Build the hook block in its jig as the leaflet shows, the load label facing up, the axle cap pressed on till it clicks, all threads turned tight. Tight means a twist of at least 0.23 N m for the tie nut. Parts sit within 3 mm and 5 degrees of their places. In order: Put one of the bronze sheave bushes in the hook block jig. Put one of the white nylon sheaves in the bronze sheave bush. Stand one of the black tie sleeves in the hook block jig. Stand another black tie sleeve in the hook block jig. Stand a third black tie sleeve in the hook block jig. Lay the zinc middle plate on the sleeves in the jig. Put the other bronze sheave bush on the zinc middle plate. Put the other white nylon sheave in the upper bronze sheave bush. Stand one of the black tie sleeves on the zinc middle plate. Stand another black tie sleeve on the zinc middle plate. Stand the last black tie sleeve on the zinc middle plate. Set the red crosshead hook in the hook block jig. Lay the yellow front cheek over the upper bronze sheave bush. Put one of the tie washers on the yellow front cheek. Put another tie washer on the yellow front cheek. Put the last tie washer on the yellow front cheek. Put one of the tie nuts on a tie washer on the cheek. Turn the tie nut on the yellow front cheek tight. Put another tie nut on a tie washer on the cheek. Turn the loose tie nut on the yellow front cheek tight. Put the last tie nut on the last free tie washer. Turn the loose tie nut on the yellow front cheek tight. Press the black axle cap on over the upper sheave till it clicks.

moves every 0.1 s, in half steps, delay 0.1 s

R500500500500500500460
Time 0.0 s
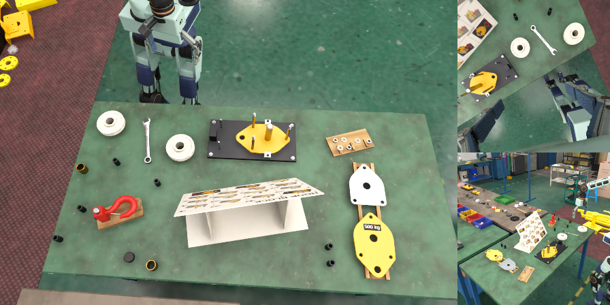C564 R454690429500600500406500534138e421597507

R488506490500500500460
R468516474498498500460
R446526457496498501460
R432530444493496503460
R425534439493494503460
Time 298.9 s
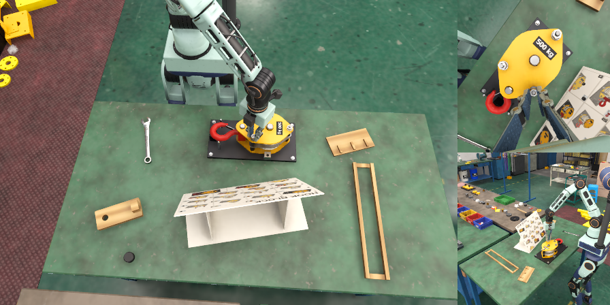C564 R518739383500600500572500431016e465611423

R501504498500616500500
R501504498497618501500
R499504497497616501500
R499504497498616499500
R499504497500616500500
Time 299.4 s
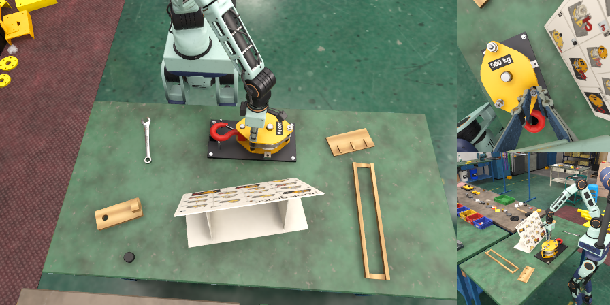C564 R518739383500600500472500404016e473608429

R499504497500618500500
R499504497498616499500
R499504497497616501500
R499504497497618501500
R497504496498618499500
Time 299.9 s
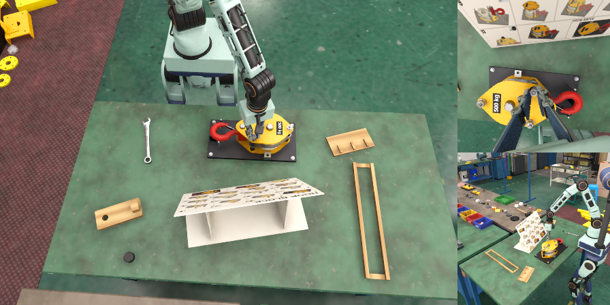C564 R518739383500600500402500480016e480607433

R496504498498616499500
R496504498500618500500
R496504498500618500500
R496504498499616502500
R496504498499618502500
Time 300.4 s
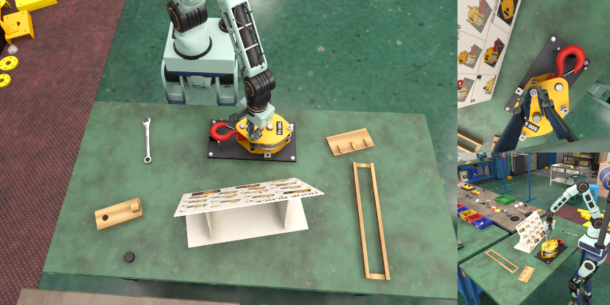C564 R518739383500600500446500584016e488607438

R496504498499618502500
R496504498499618502500
R496506498499610502510
R496504498499570502500
R498504499
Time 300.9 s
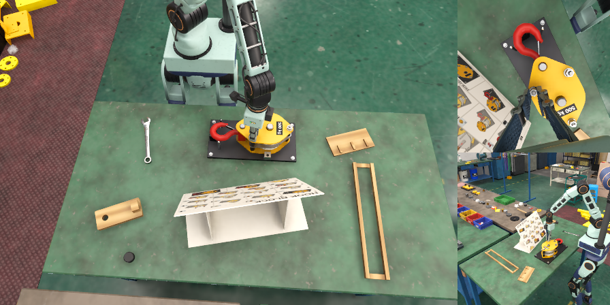C564 R518739383500600500538500592018e493608441

R500500500500504500500
R499500502500492500500
R500498500500452500500
R500496500500408500500
R500496500500388500500
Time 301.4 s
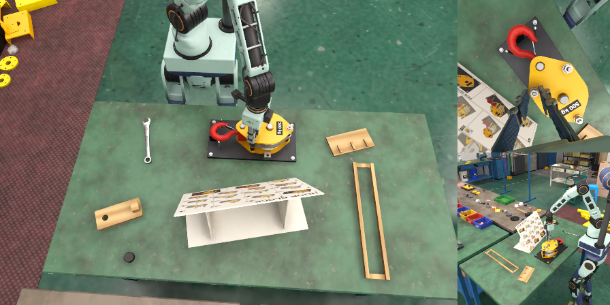C564 R518740383499600500525500597026e492607440

R500498500500386500500
R500500500500386500500
R501500498502386501500
R501500498502384501500
R500500500500384500500
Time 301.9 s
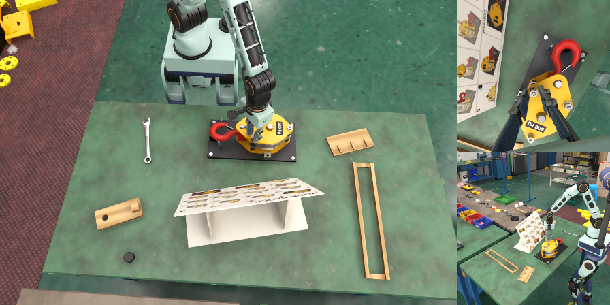C564 R518739383499600499434500575027e487607438

R499500502500386500500
R502500501502386501500
R503500499502388501500
R501500498502386501500
R497500501502384501500
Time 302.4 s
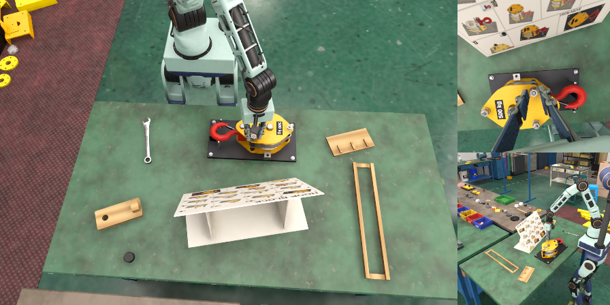C564 R518739383499600499403499476027e481607434

R499502502503384499500
R500502500501384498500e468506478
R501500498500386500500
R500500500500386500500
R502500501500386500500
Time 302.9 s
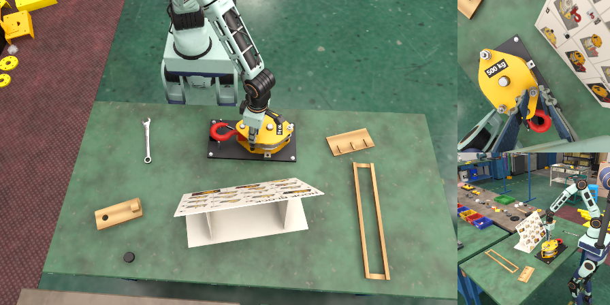C564 R518739383500600500488500401026e472609427

R500500500502386501500
R500500500502386501500
R500500500500386500500
R500500500500384500500
R500500500500384500500
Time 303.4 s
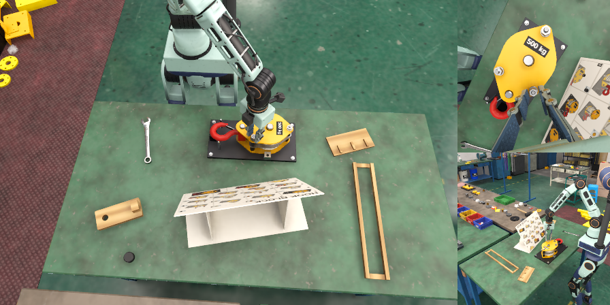C564 R518739383499600500575501434027e466611423

R500500500500394500486
R500500500500434500500
R502500501500476500500
hold
hold
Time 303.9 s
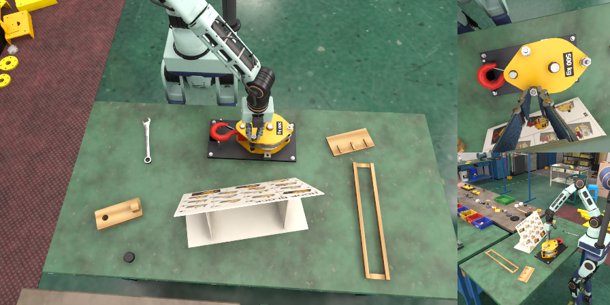C564 R518739383499600499600501502017e460614419

hold
R500500500500510500500
R500500500500550500500
R500500500500592500500
R500500500500610500500
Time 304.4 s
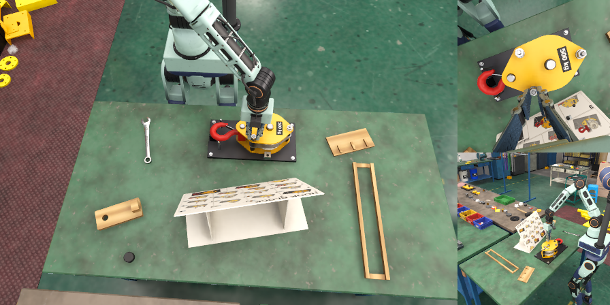C564 R518739383499600500594501466016e463612421

R500502500500614500500
R502502501498616499500
R502502501498616499500
R502502501500612500500
R501502498500614500500
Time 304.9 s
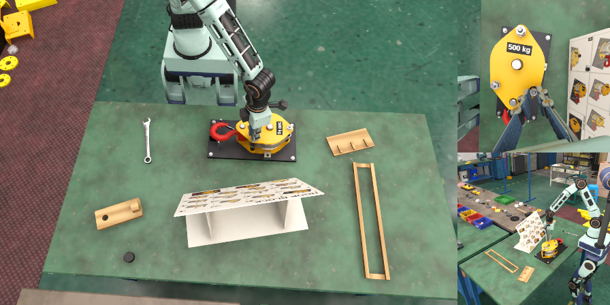C564 R518739383500600500524500403016e470609426

R501502498498614499500
R501502498498614499500
R501502498498616499500
R501502498500616500500
R502502496500614500500
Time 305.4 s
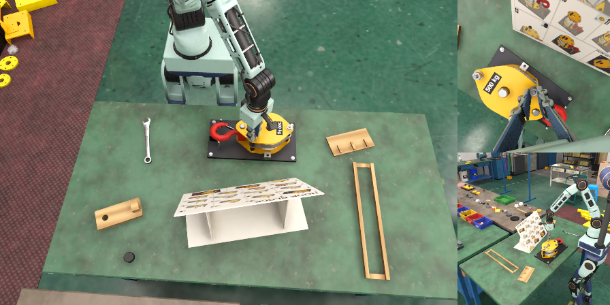C564 R518739384500600500425500434016e477607431

R500502496497614501500
R499502497497614501500
R499502497497614501500
R497502496498616499500
R497502496498616499500
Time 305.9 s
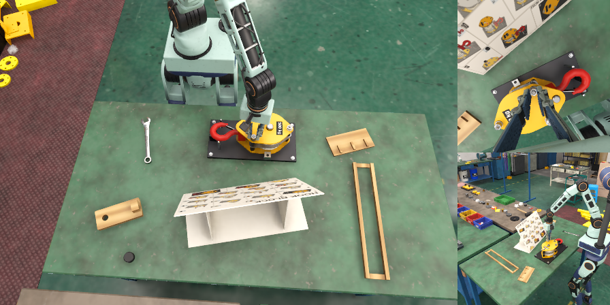C564 R518739384500600500411500545016e485607436

R497502496499616502500
R497502496499614502500
R497502496499616502500e517502510
R495502497499616502500
R495502497497616501500
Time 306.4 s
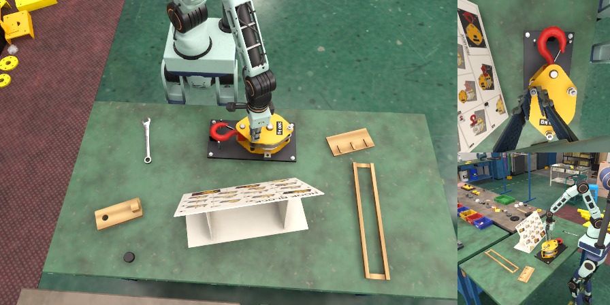C564 R518739383500600500488500599016e490607439

R495502497499608502500
R496502498499566502500
hold
hold
hold
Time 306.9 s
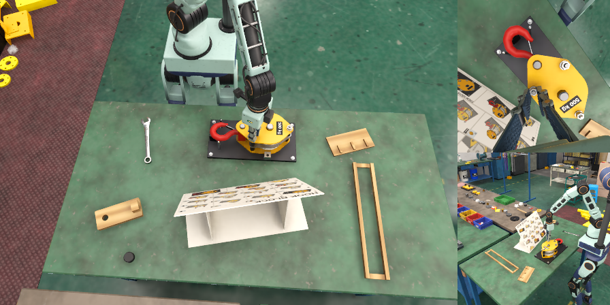C564 R518739383500600500549500587016e494608441

R496502498499500502510
hold
hold
R497500501500498500500
R499500502500472500500
R500500500500426500500
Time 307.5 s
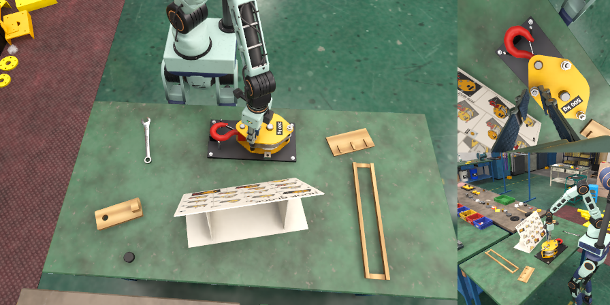C564 R518740383499600499549501587027e494608441

R500500500502394501500
R500500500502386501500
R500500500500386500500
R500500500500386500500
R500500500502386501500
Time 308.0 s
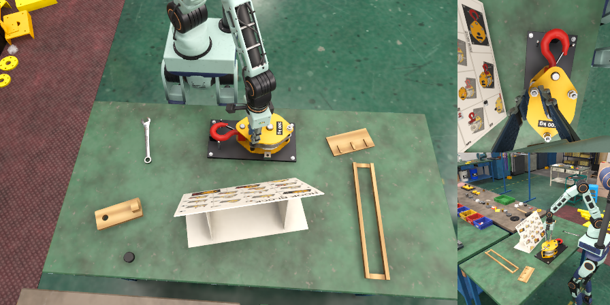C564 R518740383499600499461501592027e488607438

R500500500502386501500
R500500500503384499500
R500500500501384498500
R500500500500386500500
R502500501500386500500
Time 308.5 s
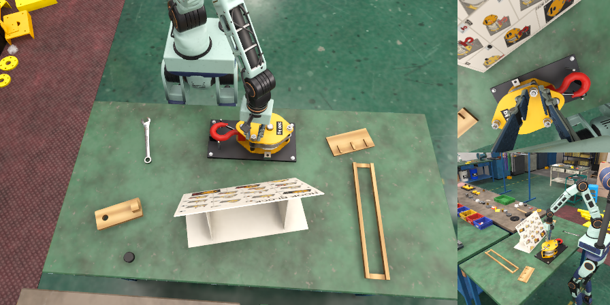C564 R518740383500600499400500508027e482607434

R502500501502386501500
R500500500502384501500
R500500500500384500500
R500500500500384500500
R500500500502384501500
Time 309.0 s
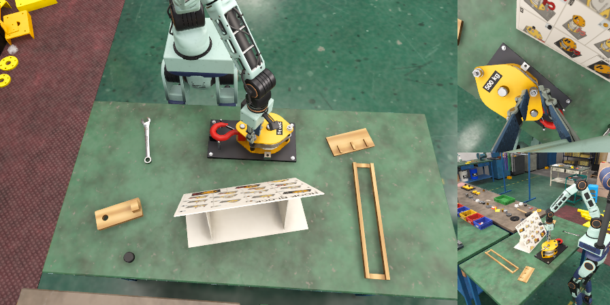C564 R518739383500600499456499410027e474608429

R500500500502386501500
R500500500500384500500
R500500500500386500500
R500502500500388500500
R500500500500386500500
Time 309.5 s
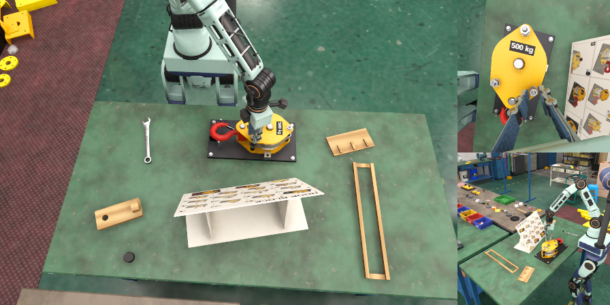C564 R518740383499600500560500420027e467611424

R500500500502386501500
R500500500502386501500
R500502500500410500486
R500500500500458500500
hold
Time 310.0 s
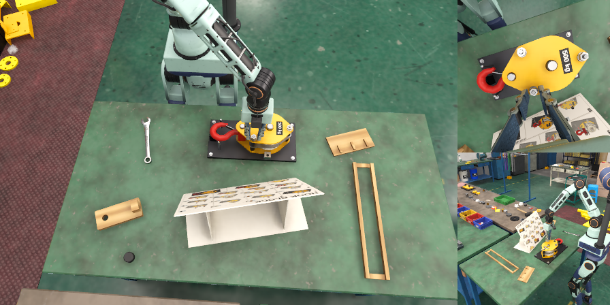C564 R518740383499600500600501497024e460614419

hold
hold
hold
R500500500500526500500
R500500500500572500500
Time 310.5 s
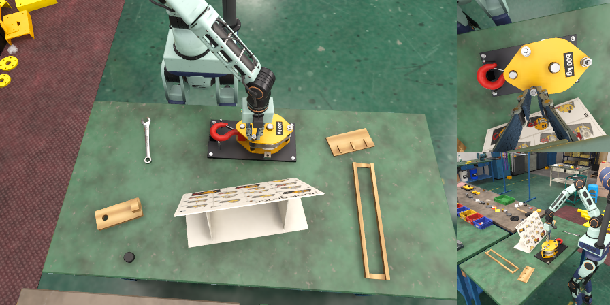C564 R518740383499600500600501499016e460614419

R500500500500604500500
R500500500498612499500
R500500500498616499500
R500500500498616499500
R500500500500614500500
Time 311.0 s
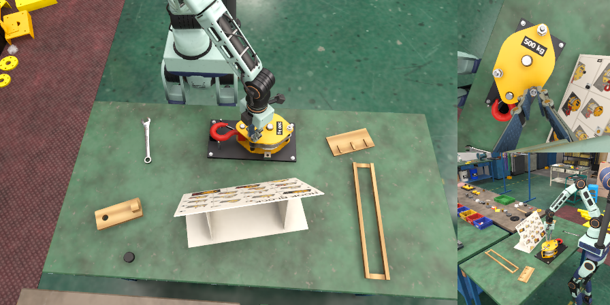C564 R518740383500600500545500411016e469610425

R501500498500614500500
R501500498499614502500
R501500498497614501500
R501500498498614499500
R501500498498614499500
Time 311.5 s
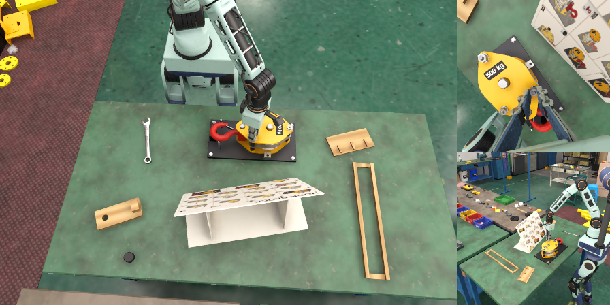C564 R518740383500600500442500419016e476608430

R501500498498616499500
R499500497498616499500
R499500497500614500500
R499500497499614502500
R499500497497614501500
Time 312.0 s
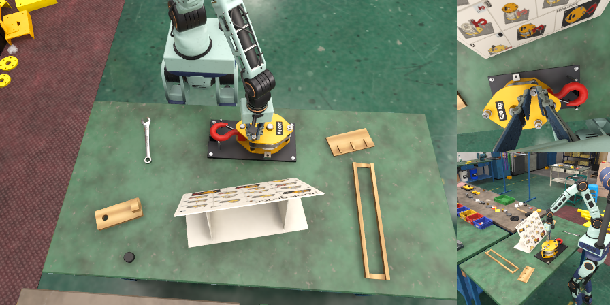C564 R518740384500600500400500503016e482607434

R497500496497616501500
R497500496498616499500
R497500496499614502500
R497500496499614502500
R496500498497616501500
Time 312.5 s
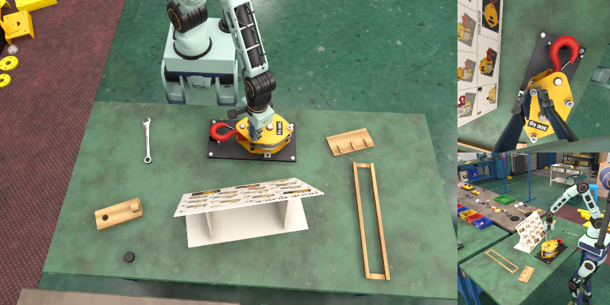C564 R518740383500600500467500594016e490607439

R496502498497616501500e519500511
R496502498499614502500
R496502498499590502510
R496500498499542502500
hold
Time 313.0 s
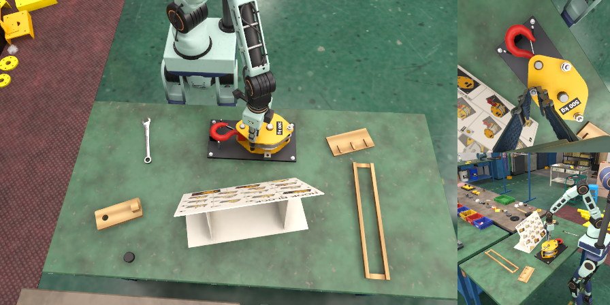C564 R518740383499600500548501588019e494608441

R497502501500500500500
R499502502500474500500
R500500500500428500500
R500500500500396500500
R500500500500384500500
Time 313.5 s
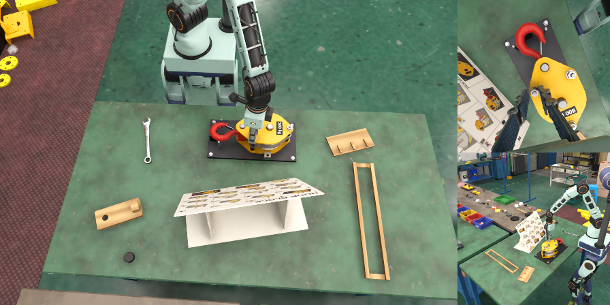C564 R518740383499600499516501599027e493607440

R502500501500382500500
R502500501502386501500
R500500500502384501500
R500500500500384500500
R500500500500384500500
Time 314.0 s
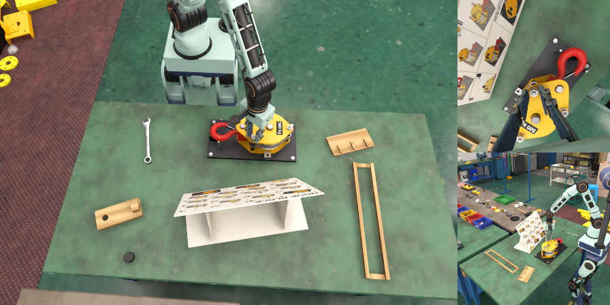C564 R518740383499600499419500559027e486607436

R500500500502386501500
R500500500502386501500
R500500500502386501500
R500500500502386501500
R500500500500384500500
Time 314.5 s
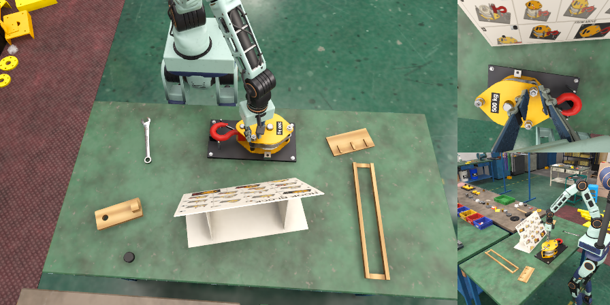C564 R518740383499600499411499455027e480607432

R500500500501386498500
R500500500502384501500
R500500500502384501500
R502500501500384500500
R500500500500386500500
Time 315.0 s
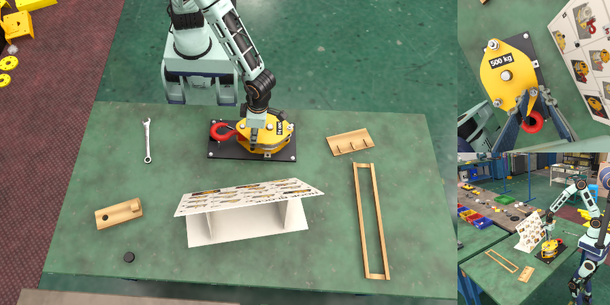C564 R518740383500600500509500400027e471609427

R500500500502384501500
R500500500502384501500
R500500500500386500500
R500500500500384500500
R500500500500384500500
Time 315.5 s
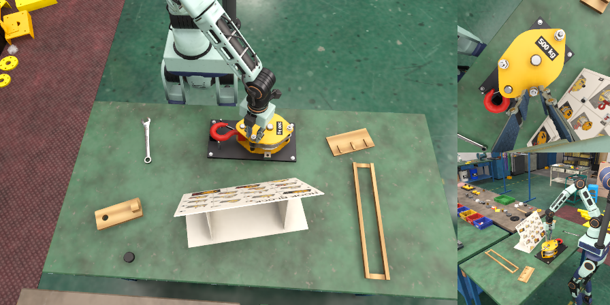C564 R518740383499600500588501452027e465612422

R500500500500412500500
R500500500500458500500
hold
hold
hold
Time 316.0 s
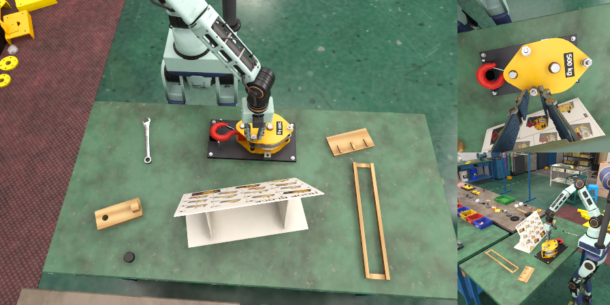C564 R518740383499600499600501502027e460614419

R500500500502502501485
hold
R500500500500500500500
hold
R500500500
hold
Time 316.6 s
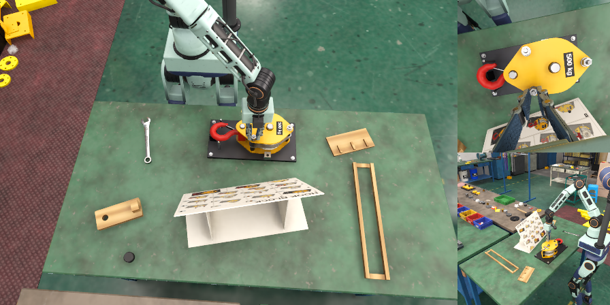C564 R518740383499600500600501502017e460614418

R500500500500526500500
R500500500500572500500
R500500500498604499500
R500502500498614499500
R500502500498616499500
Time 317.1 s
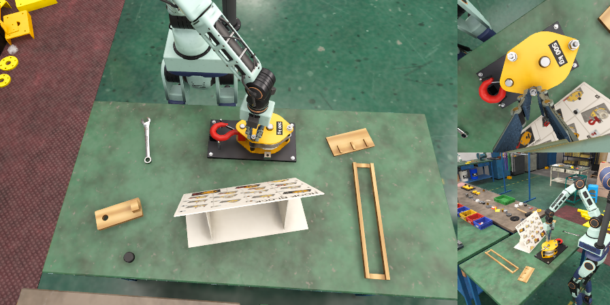C564 R518740383499600500590501457016e464612421

R502502501500614500500
R502502501500614500500
R503502499500616500500
R501502498498616499500
R501502498497616501500
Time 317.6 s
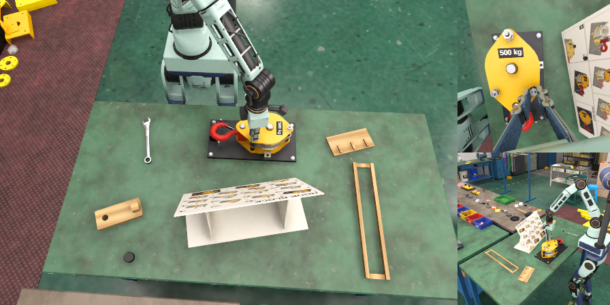C564 R518740383500600500492500400016e473609428

R501502498499614502500
R501502498500614500500
R501502498498614499500
R499502497498614499500
R499502497497616501500
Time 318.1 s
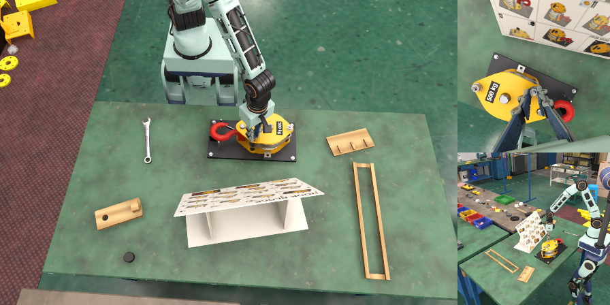C564 R518740384500600500413500451016e479607432

R499502497497616501500
R499502497498616499500
R497502496498614499500
R497502496499616502500
R497502496499614502500
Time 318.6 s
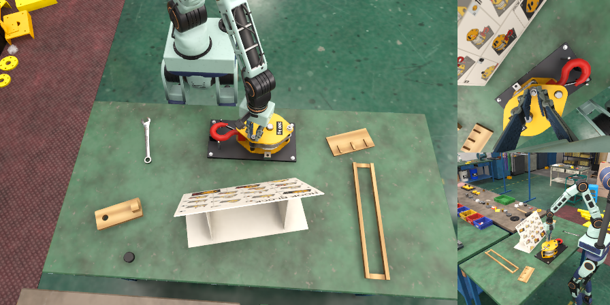C564 R518740384500600500417500555016e486607436

R497502496497616501500e519502511
R496502498497614501500
R495502497499616502500
R495502497499616502500
R495502497499588502510
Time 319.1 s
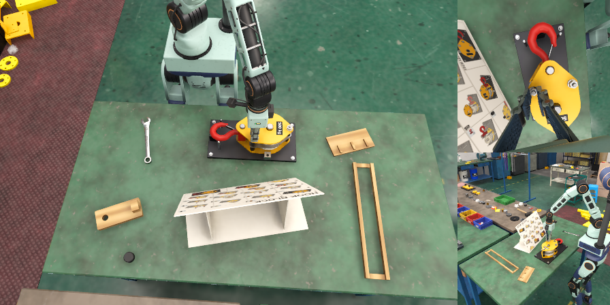C564 R518740383500600500510500600016e492607440

R496502498499542502500
R496502498499512502500
hold
R499500502500472500500
R499500502500426500500
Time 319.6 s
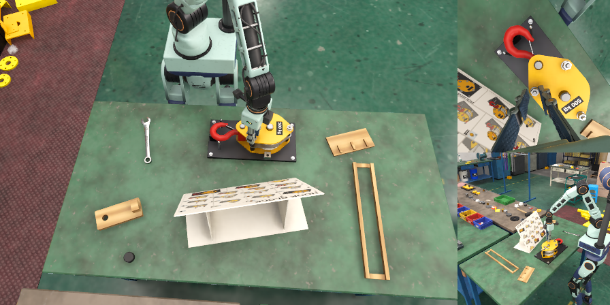C564 R518740383499600500549501587027e494608441

R500500500500396500500
R500500500500388500500
R500500500500386500500
R500500500502384501500
R502500501502386501500
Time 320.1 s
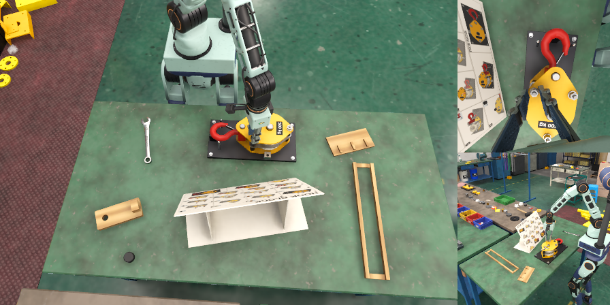C564 R518740383499600499452501588027e488607437

R502500501502384501500
R500500500500384500500
R500500500501384498500
R500500500503386499500
R500500500502386501500
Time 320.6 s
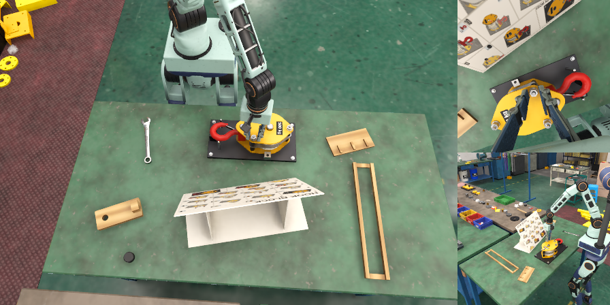C564 R518740383500600499400500498027e481607433

R500500500500384500500
R500500500500384500500
R500500500500384500500
R500500500502386501500
R500500500502386501500
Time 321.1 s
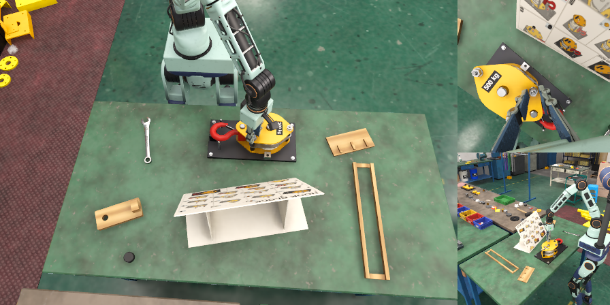C564 R518740383500600499447499415027e475608430

R500500500500384500500
R500500500500388500500
R502500501502386501500
R500500500502384501500
R500500500500386500500
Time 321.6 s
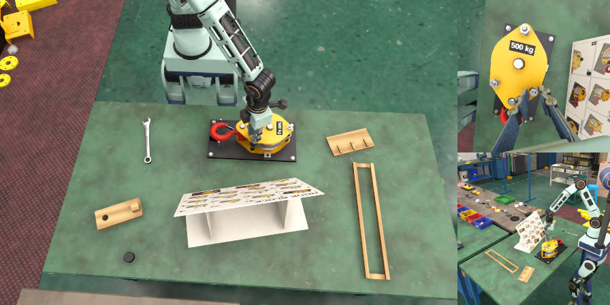C564 R518740383499600500560501420027e467611423

R500500500500384500500
R500500500500386500500
R500500500500412500482
R502502501500460500500
hold
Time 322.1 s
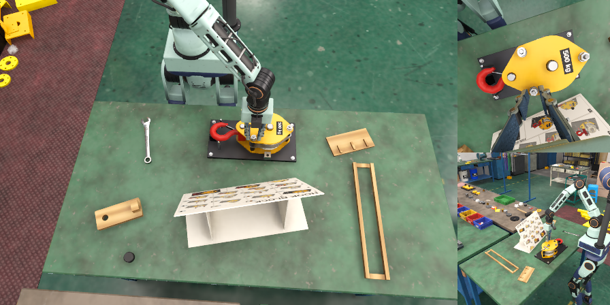C564 R518740383499600499600501498026e460614419

R500500500
hold
hold
hold
hold
